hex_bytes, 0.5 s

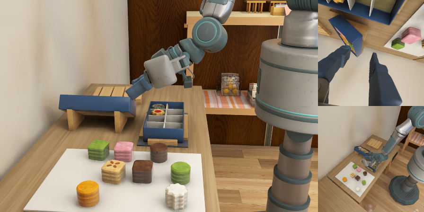R -69 277 838, -78 62 9, -11 0 -99, 52. Base. Camera 416, 0 35 94, 100 0 0

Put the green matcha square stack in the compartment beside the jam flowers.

5FECF99E78A780B88967D800800800
